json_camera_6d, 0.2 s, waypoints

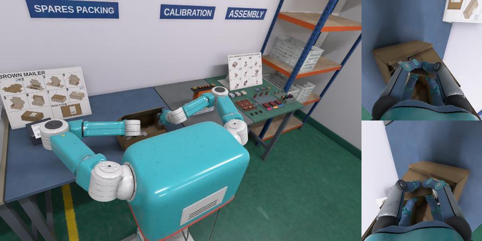R -112 -9 1192, -47 6 88, -47 83 -31, 7, tips 0 -10 122, 11 0 123, 0 10 123, -10 0 122. L -309 42 1081, -47 4 88, -78 -49 -39, 0, tips 0 6 123, 7 0 123, 0 -8 123, -8 0 123. Base. Camera 1663, 14 -77 -63
{"right": {"position": [-0.112, -0.009, 1.192], "rotation": [0.751, 0.555, 0.358, -0.467, 0.829, -0.307], "gripper": 0.007, "thumb": [0.000, -0.010, 0.122], "index": [0.011, 0.000, 0.123], "middle": [0.000, 0.010, 0.123], "ring": [-0.010, 0.000, 0.122]}, "left": {"position": [-0.309, 0.042, 1.081], "rotation": [-0.415, 0.872, -0.258, -0.782, -0.487, -0.390], "gripper": 0.000, "thumb": [0.000, 0.006, 0.123], "index": [0.007, 0.000, 0.123], "middle": [0.000, -0.008, 0.123], "ring": [-0.008, 0.000, 0.123]}, "base": [0.000, 0.000, 0.000]}

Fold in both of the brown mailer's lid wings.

{"right": {"position": [-0.113, -0.011, 1.192], "rotation": [0.753, 0.556, 0.351, -0.466, 0.828, -0.312], "gripper": 0.027, "thumb": [0.000, -0.022, 0.122], "index": [0.022, 0.000, 0.122], "middle": [0.000, 0.022, 0.123], "ring": [-0.021, 0.000, 0.122]}, "left": {"position": [-0.310, 0.044, 1.082], "rotation": [-0.408, 0.869, -0.279, -0.785, -0.490, -0.380], "gripper": 0.000, "thumb": [0.000, -0.023, 0.098], "index": [-0.028, 0.000, 0.088], "middle": [0.000, 0.027, 0.091], "ring": [0.027, 0.000, 0.092]}, "base": [0.000, 0.000, 0.000]}
